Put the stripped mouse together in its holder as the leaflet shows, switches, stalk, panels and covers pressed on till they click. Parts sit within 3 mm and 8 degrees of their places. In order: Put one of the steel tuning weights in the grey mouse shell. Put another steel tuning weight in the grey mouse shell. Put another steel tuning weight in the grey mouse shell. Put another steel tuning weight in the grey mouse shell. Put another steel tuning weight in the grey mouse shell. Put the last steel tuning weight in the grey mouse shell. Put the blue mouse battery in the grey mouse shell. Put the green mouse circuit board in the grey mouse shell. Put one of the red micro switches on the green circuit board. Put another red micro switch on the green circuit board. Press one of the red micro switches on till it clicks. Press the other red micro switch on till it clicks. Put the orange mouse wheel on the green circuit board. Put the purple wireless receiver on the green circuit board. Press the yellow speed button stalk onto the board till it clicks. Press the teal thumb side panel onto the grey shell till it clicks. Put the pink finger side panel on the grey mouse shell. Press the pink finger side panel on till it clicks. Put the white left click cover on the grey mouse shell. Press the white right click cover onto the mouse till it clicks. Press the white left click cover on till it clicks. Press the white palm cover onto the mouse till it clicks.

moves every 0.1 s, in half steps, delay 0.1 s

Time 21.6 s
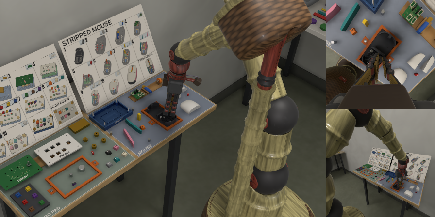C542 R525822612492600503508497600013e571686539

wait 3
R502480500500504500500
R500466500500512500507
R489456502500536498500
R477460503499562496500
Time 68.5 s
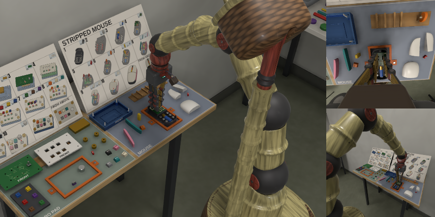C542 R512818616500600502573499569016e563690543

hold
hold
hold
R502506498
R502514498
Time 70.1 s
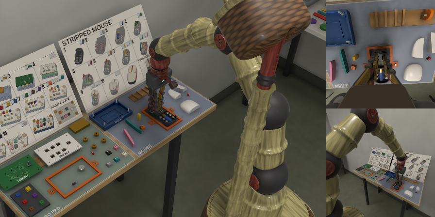C542 R512822616500600502573499569016e562691545

hold
hold
hold
R502496500
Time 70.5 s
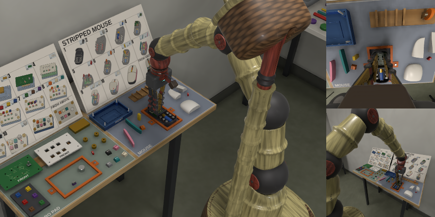C542 R512822616500600501573499569020e561692545

hold
hold
R502480500
R505464503500496500500
R524454520498484498500
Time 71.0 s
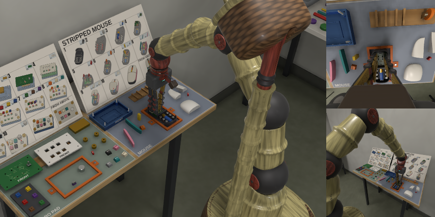C542 R512820616500600501572499569020e562690544

R547458537493468492500
R569472558490452488500
R581488569489440483500
R588496574490432479500
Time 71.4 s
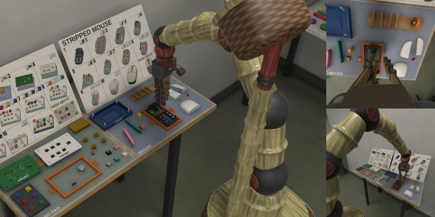C542 R522813624506600497553499585020e565692550

R591498573492432478500
R583498569496438481500
R575504559499448484500
R556516545501462486500
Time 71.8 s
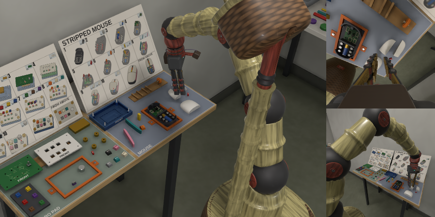C542 R539814639520598498511500599020e566696558

R537528528502474490500
R515532514
R505524503
R502512498
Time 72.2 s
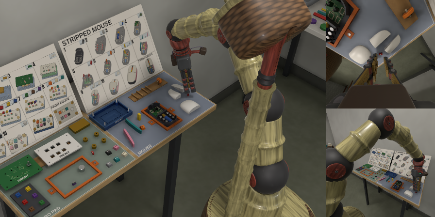C542 R545819644525597502496499600020e566698561

hold
hold
hold
hold
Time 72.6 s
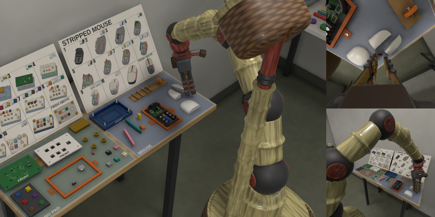C542 R546820644525597502496499600020e566698561

R498500498
R498504498
R498508498
R500510498
R500510498
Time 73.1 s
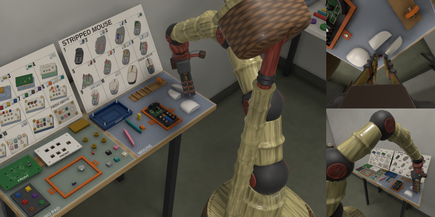C542 R545822644525597502496499600020e565699561

R502506498
R502502498
hold
R500498498500500500489
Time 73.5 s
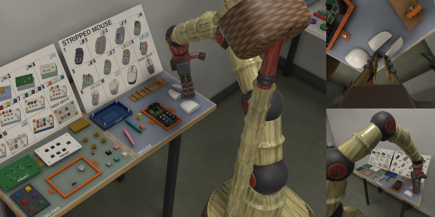C542 R545824644525597502496499600020e565700562

hold
hold
hold
hold
hold
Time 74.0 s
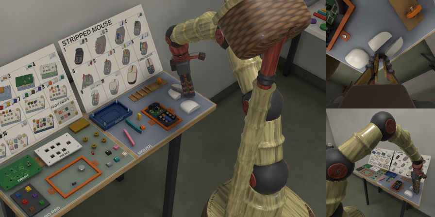C542 R545824644525597502496499600012e565700562

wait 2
R500482498
R498466498500498500500
R490448490504494501500
R478446477508486500500
